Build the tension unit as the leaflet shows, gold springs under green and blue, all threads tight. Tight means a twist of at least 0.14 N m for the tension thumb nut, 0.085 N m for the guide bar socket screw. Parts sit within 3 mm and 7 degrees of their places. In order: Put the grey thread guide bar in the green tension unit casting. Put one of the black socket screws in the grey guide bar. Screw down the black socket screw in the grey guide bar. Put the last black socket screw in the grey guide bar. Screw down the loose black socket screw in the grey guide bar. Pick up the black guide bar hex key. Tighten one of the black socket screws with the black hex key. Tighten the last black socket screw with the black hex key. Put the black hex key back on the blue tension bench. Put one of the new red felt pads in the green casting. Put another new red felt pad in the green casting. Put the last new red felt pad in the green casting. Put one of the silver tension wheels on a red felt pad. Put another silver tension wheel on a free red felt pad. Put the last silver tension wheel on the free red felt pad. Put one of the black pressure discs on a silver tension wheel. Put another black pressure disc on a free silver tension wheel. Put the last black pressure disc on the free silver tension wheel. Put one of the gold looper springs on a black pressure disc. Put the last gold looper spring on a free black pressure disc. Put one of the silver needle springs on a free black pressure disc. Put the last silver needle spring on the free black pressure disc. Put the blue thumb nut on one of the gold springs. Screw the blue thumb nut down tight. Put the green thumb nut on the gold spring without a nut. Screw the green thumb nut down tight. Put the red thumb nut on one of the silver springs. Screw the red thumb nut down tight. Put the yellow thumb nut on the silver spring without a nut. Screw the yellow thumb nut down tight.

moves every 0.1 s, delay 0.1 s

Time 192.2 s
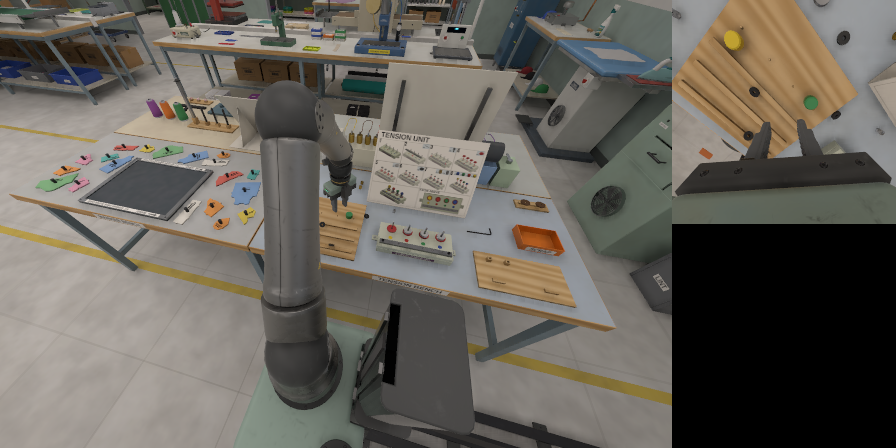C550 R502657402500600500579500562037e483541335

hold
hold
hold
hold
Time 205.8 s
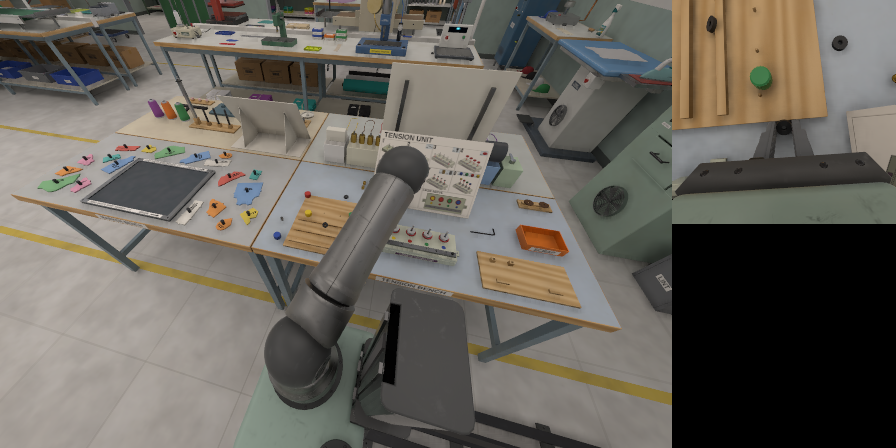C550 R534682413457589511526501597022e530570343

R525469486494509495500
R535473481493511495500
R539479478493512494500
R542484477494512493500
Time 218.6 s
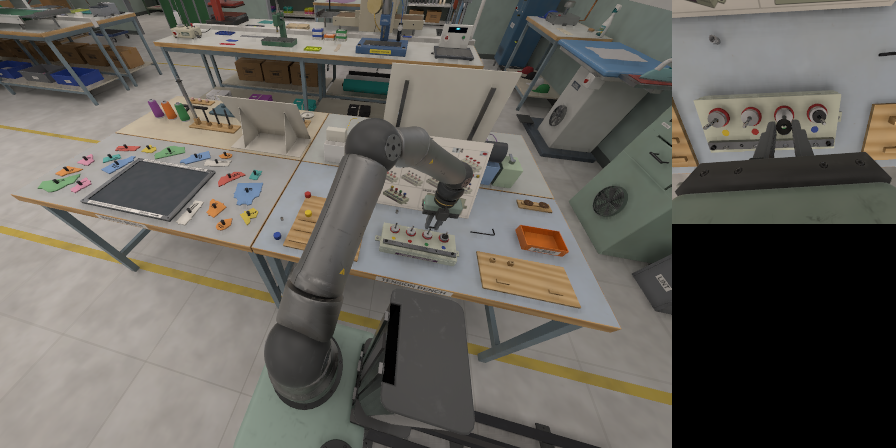C550 R584661381500600500598500479022e514558344

R500500500506500498500
R500500499506500498500
R500501500506500499500
R501500500507500499500
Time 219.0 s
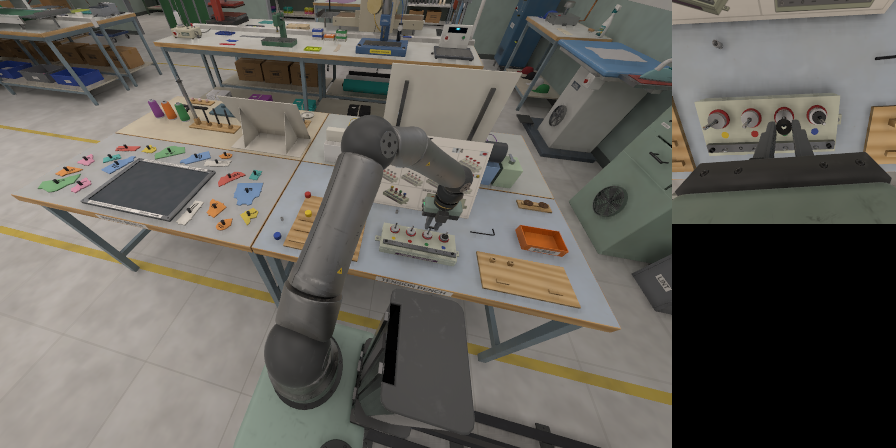C550 R584662381502600506598499479022e513556343

R500500500507500499500
R500500501507500499500
R500501500507500499500
R500500500507500499500
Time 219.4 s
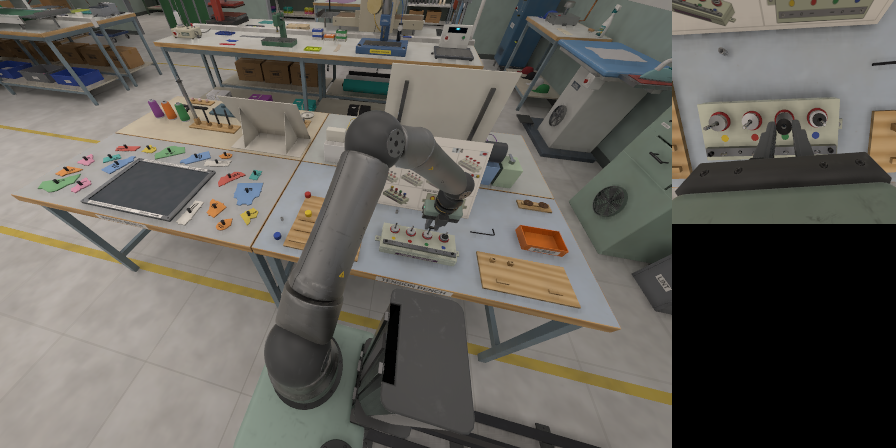C550 R584662381504599516598500479022e514552339

R500500500506500499500
R500501500506500498500
R500500500507500498500
R500499500507500499500
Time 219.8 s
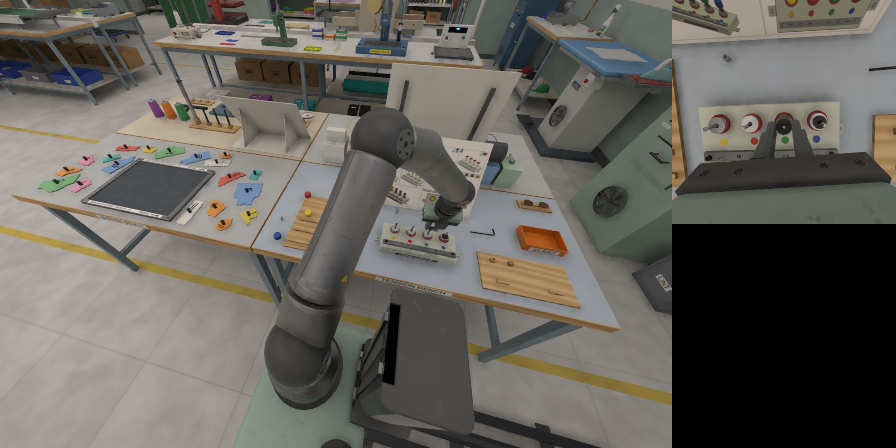C550 R584662381506596527598500479022e516549334

R500500500506500499500
R500500500506500499500
R500500500507500499500
R500500500507500499500
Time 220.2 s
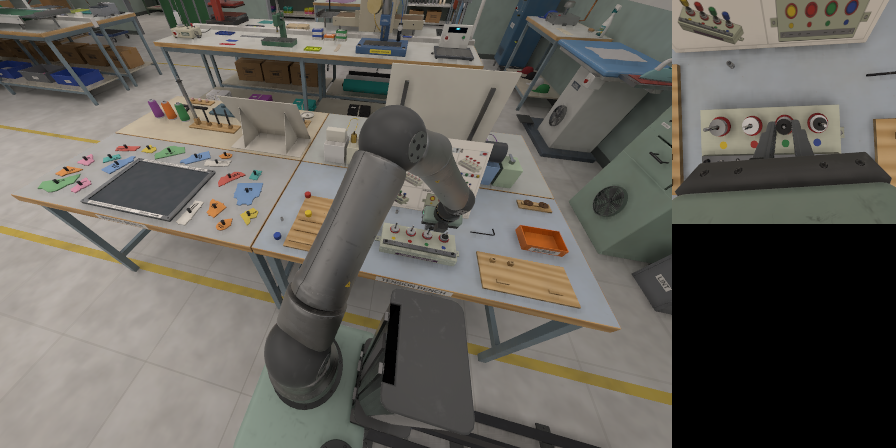C550 R584662381508593537598500479022e520547329

R500500500507500499500
R500500500507500498500
R500500500506500498500
R500499500506500499500
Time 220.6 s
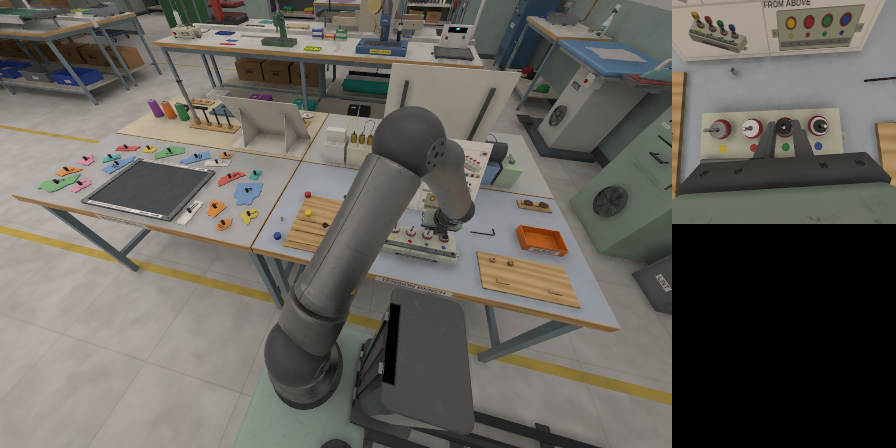C550 R584662381510589545598500479022e524545323

R500499500507499499500
R500500499507499499500
R500500500506500499500
R500500500506500499500e505500494
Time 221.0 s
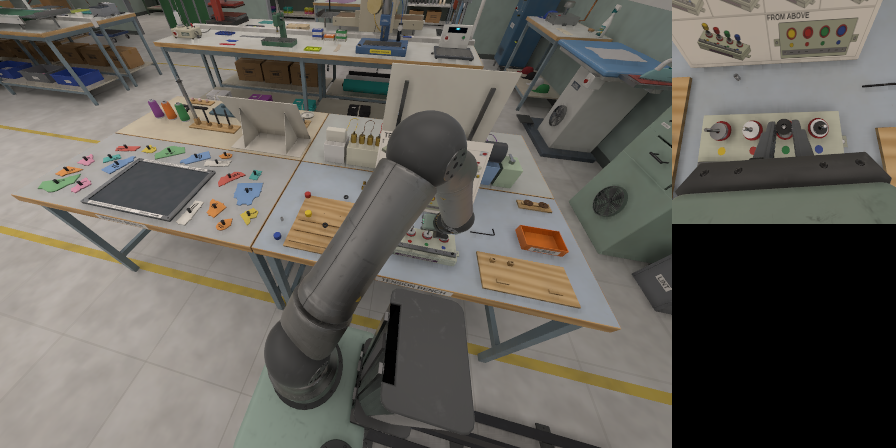C550 R584662381511583555598500480022e528544318

R499500499507500499500
R500499500507500499500
R501501499505500499500
R500504500
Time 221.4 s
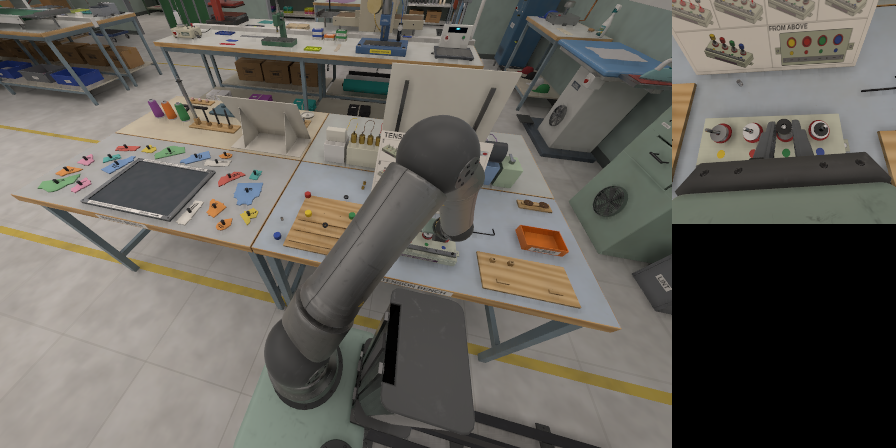C550 R584662381513577563598500479022e531544315

R500505500
R500505500
R500505500
R500506500
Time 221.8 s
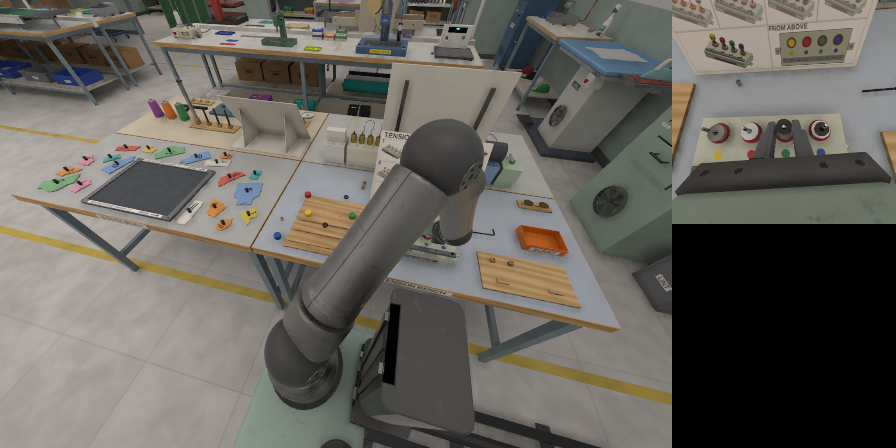C550 R584664380513576564598500480022e532545315

R500506500
R500506500
R500505500
R500506500
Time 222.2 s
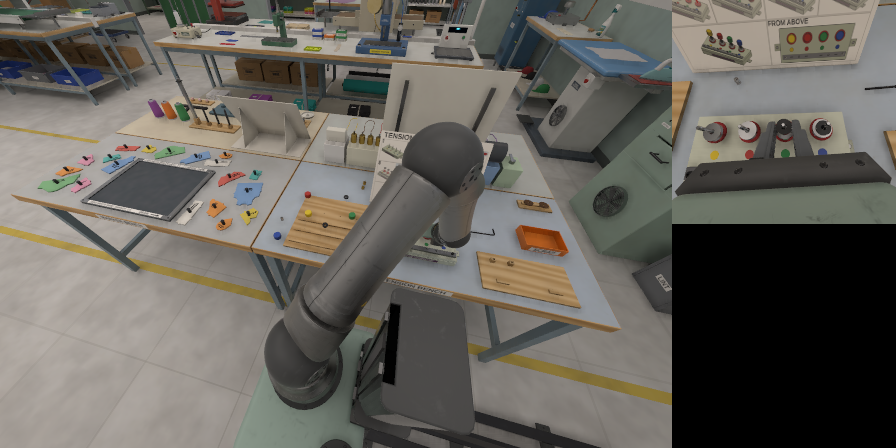C550 R584666380513576564598500480022e533547316

R500506500
R500506500
R500504500500500499515
R500502500500500499508
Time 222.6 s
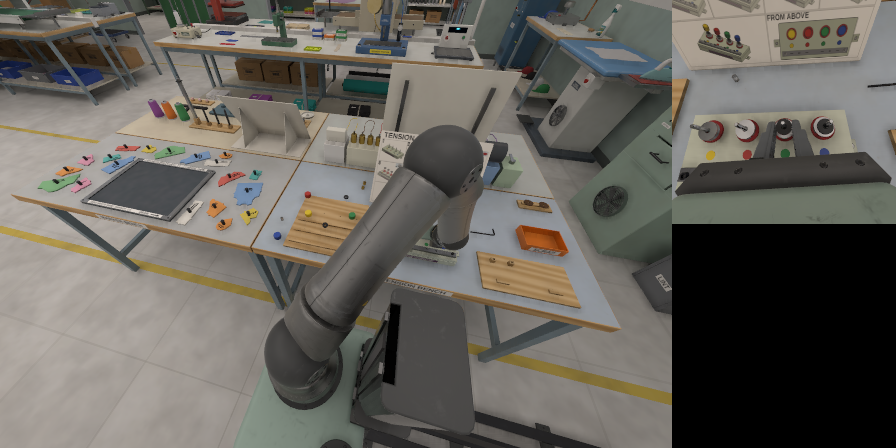C550 R584669381513576564598500480022e534548317

hold
hold
hold
hold
R499490495
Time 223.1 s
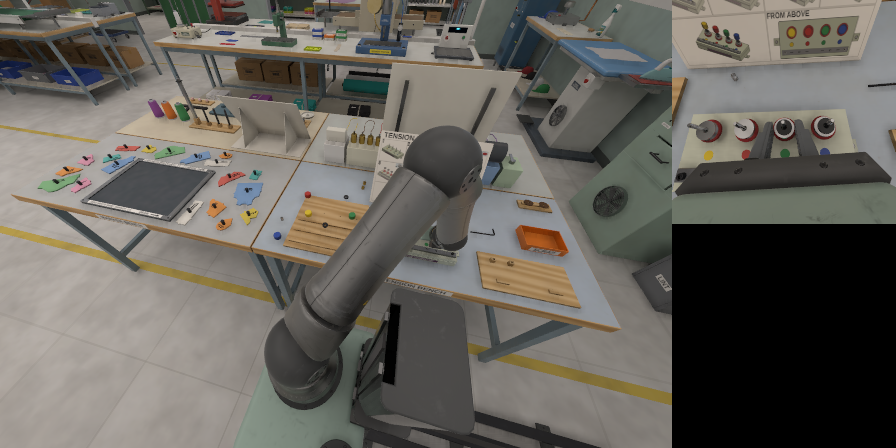C550 R584669380514576564598499480030e534548318

R496481491
R485480491499501501500
R473484495498500501500
R460489500497500501500e477482493
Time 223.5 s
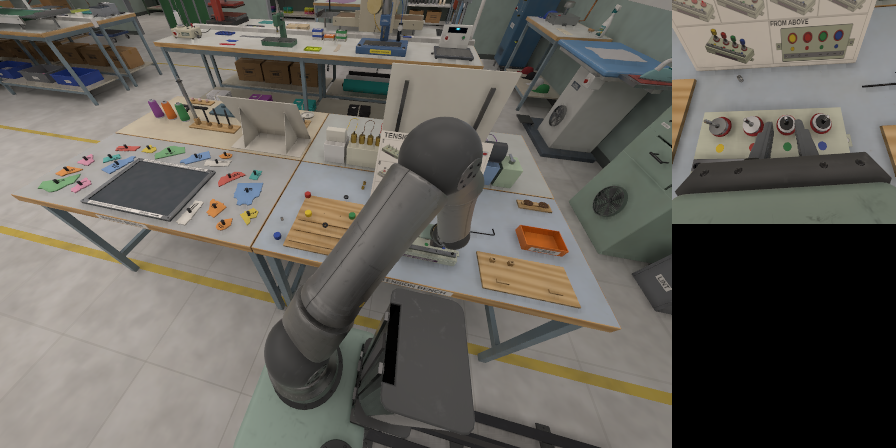C550 R581663378514576564598500479030e530543315

R452495504497500501507e475484497
R449499507496500501500e474487502
R448501508496500501500e473489505
R448503509496500501500e473492507
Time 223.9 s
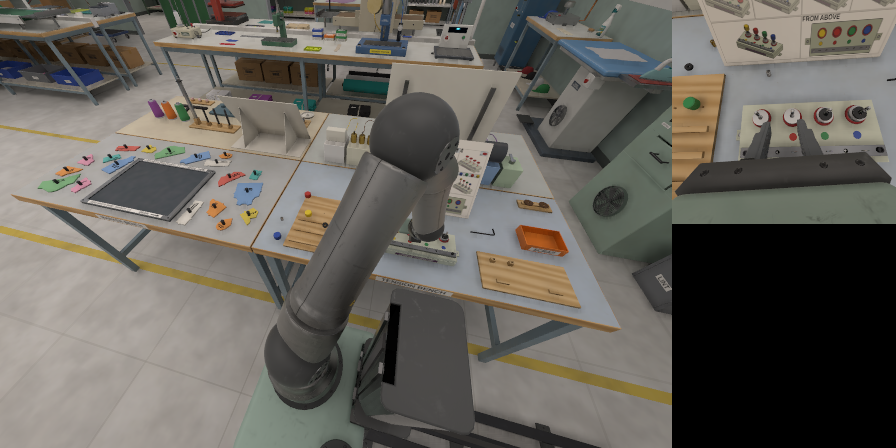C550 R564660379513578561598500479037e519536313

R449504509495500501500e472494508
R449504509495500501500e471494508
R449503509495500501500
R449504509494501502500
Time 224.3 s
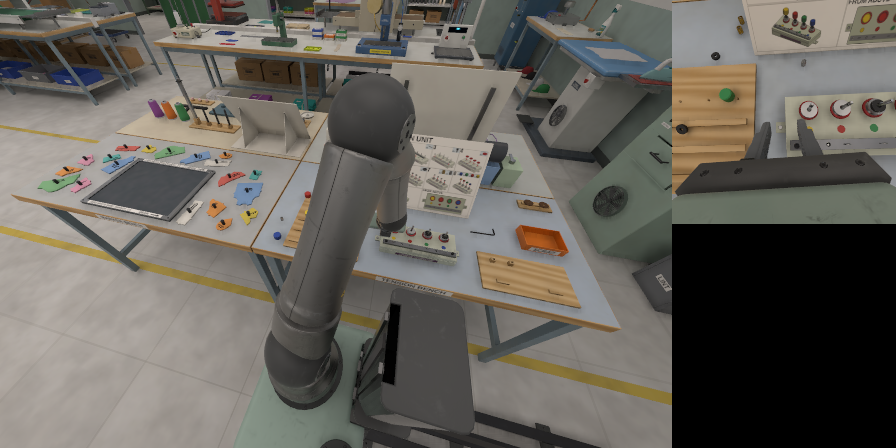C550 R539661383512583554598500479037e506533317

R449504509494501502500
R448504509495500501500e462499510
R448504509496500501500e461501510
R449505510496500501500e464502508
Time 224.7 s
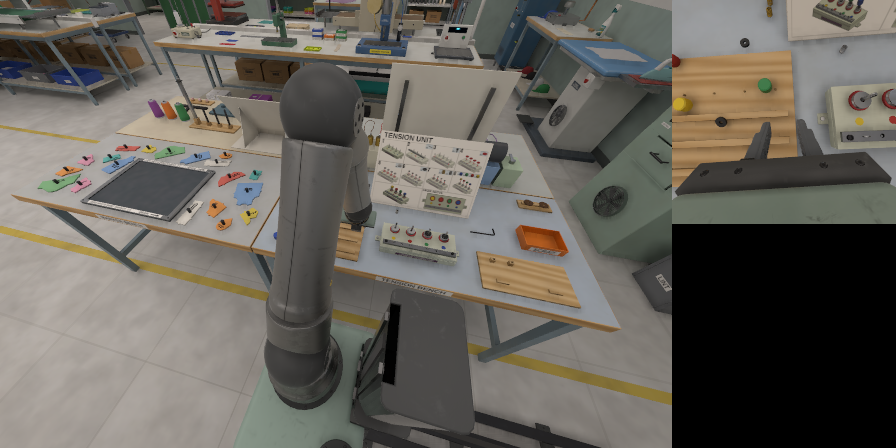C550 R516663387511587547597500478037e491532321

R451506510496500501500
R453508510496500501500
R459510510497500501500
R472513508498500500500
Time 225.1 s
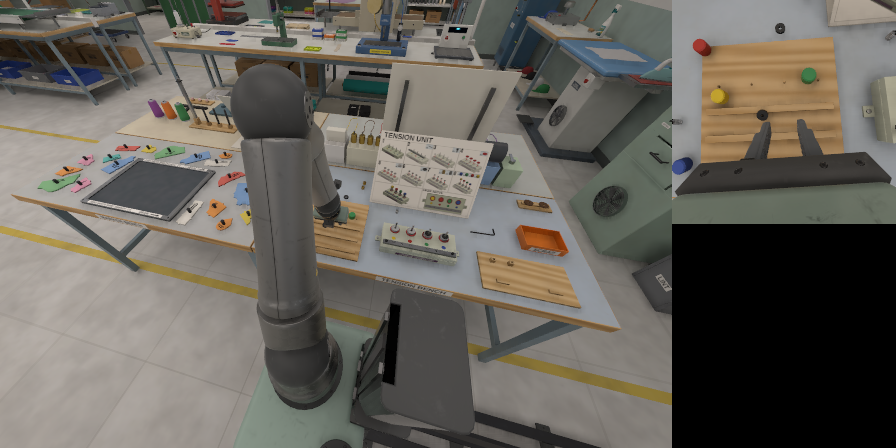C550 R495665392509590542597500477037e477533325

R485512505498500500500
R495508502
hold
R499500500
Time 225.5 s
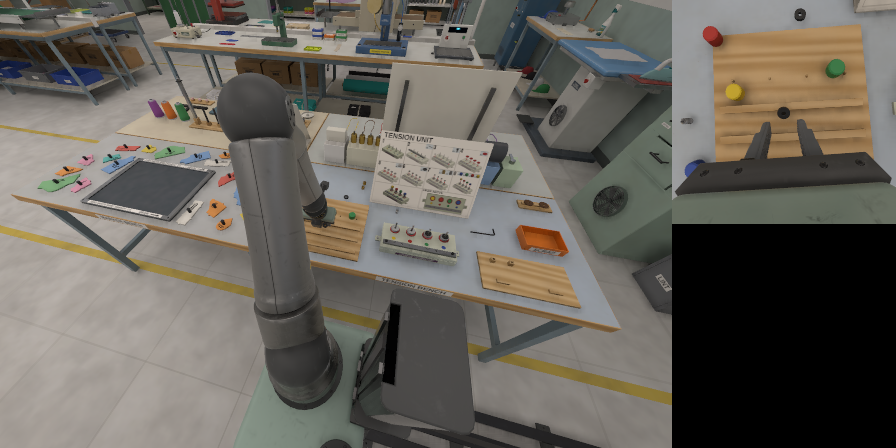C550 R487670394509592539597500477037e471537329

hold
R500501501499500500500
R501509504495501501500
R502517507490502503500
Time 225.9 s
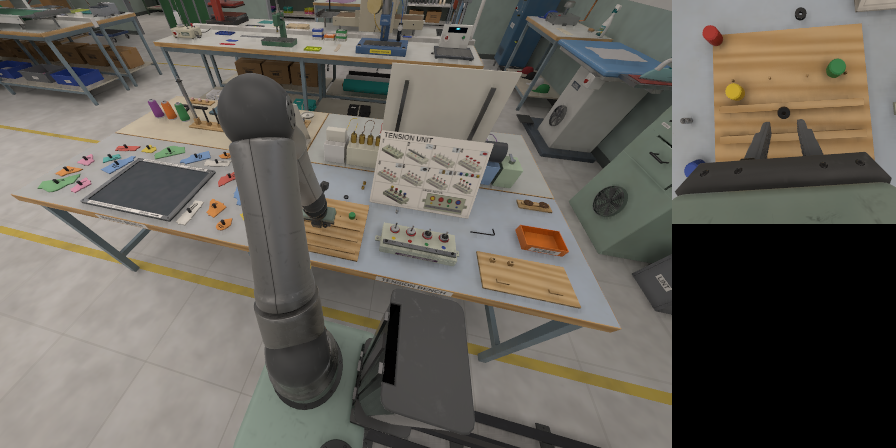C550 R486670394509592539597500477037e472537330

R502519508490502503500
R501518507
R499515504
R501507502499500500500
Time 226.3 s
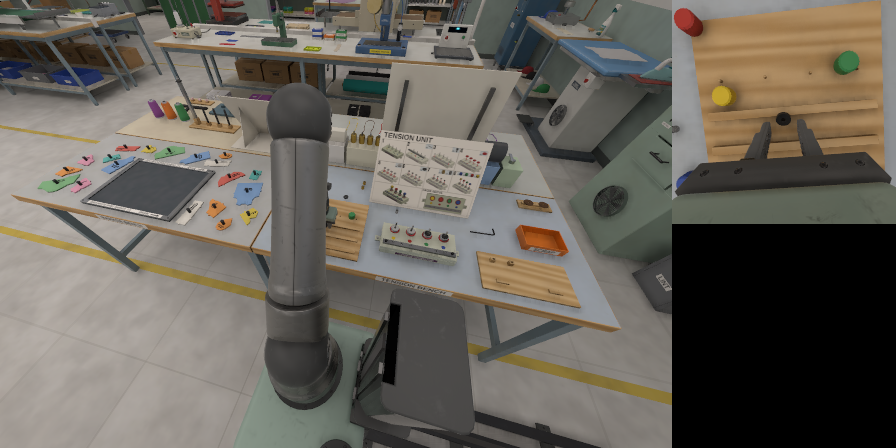C550 R487678397507596528597500475037e484543337

R501501500
hold
R499500500501500500493
hold
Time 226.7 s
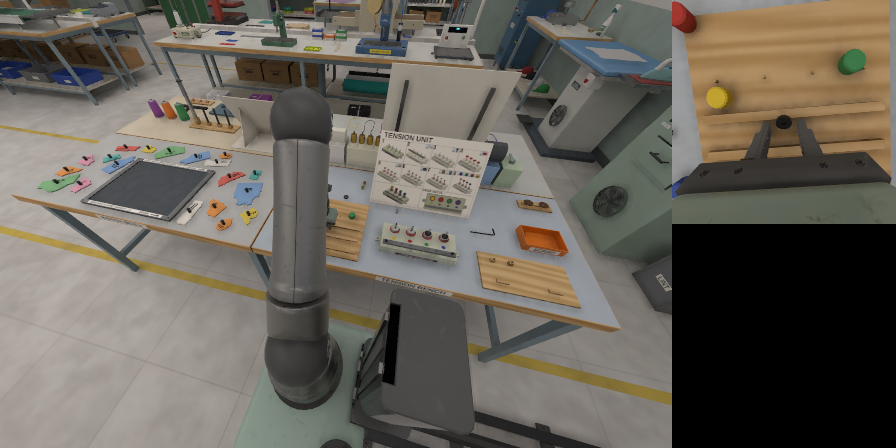C550 R487680398507596527597500475037e485544339

R500500500500500500495
hold
R501500500500500500493
hold
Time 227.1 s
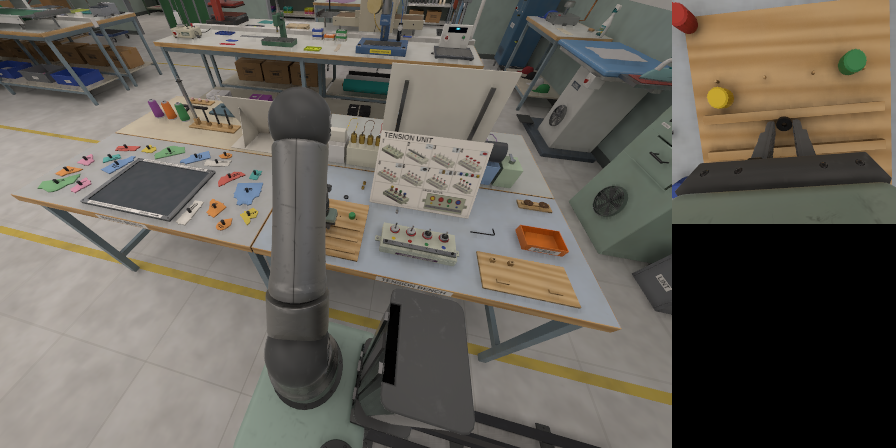C550 R487680398507596527597500475025e484544339

R500500500
hold
R500500500500500500494
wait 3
R503490499499501501500
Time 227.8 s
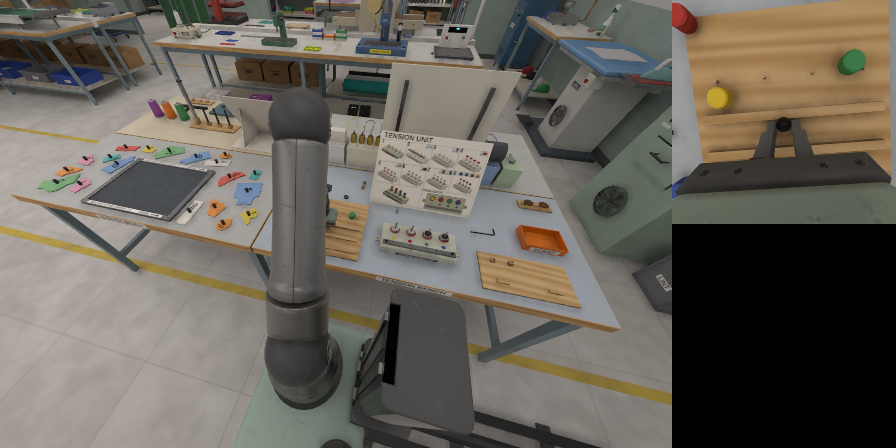C550 R487680398507596527597500475022e484544339

R509479498497502501500
R525475496496502502500
R540477494495502503500
R549480492493503504500
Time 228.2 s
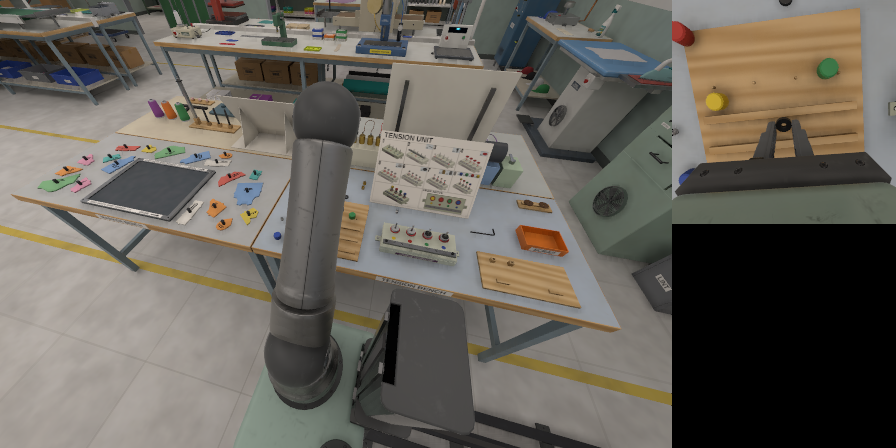C550 R492673397506597524596500473022e495540333

R551485491492504505500e557505479
R552488492491504505500e559512480
R554489491490505504500e558517480
R554490491489505504500e554522481
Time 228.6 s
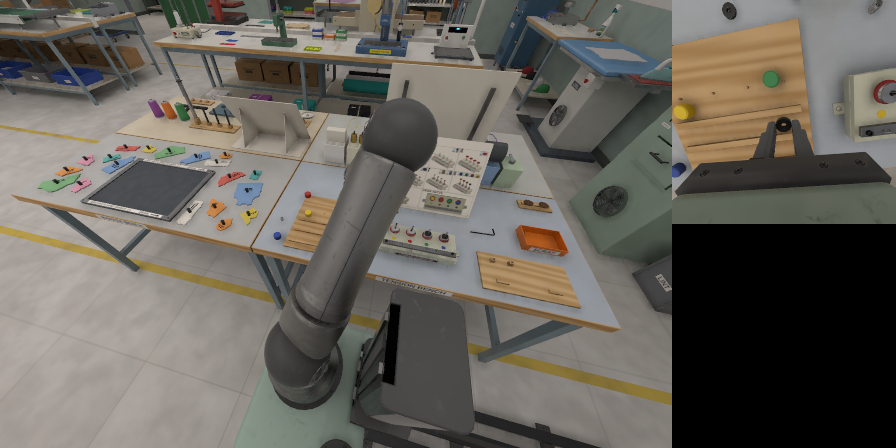C550 R517665393500599510594503467022e519542323

R553491491489506504500e549525483
R553490491489506504500e533521489
R553490490489505504500e517514498
R553492491490504503500e509511504
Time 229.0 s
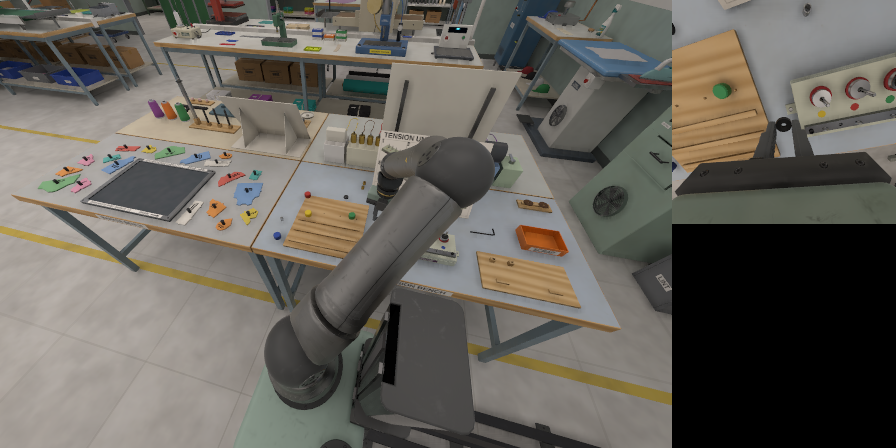C550 R540660388494600494591503458022e539551316

R553493492491504502500e507512508
R549496492492504502500e509516508
R543500493494503502500
R530506495495502501500
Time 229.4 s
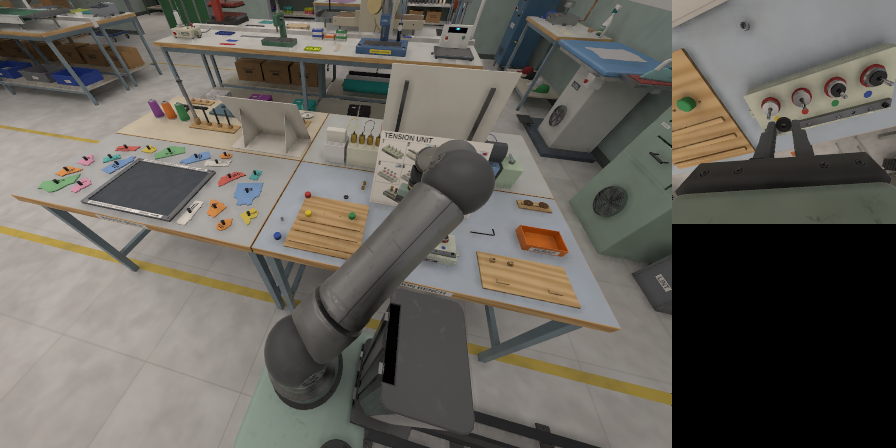C550 R563658384488598482588502453022e544558318

R515510497496502500500
R505508499
hold
hold
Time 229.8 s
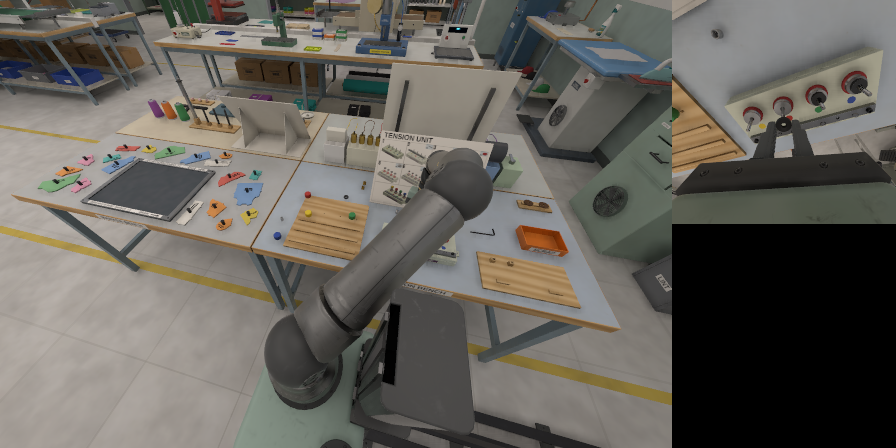C550 R569661383487597478587500451022e547564321

hold
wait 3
R499502500
R499504500
R500505500
